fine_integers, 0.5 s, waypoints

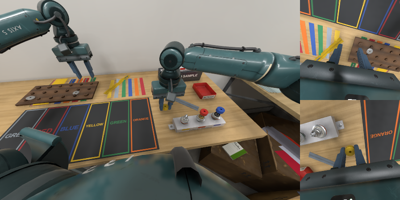R 392 30 66, 0 -1 -100, -40 92 -1, 24. L 417 403 145, 0 -1 -100, -42 91 -1, 43. Base. Head 15 45. Camera 108 21 383, 68 18 -71, 26 -97 0
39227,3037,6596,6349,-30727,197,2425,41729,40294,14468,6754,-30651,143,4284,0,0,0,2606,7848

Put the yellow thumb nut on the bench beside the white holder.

39197,3122,1142,6365,-30756,163,25,41754,40311,14461,6755,-30649,148,4284,-12,-3,1,2602,7846
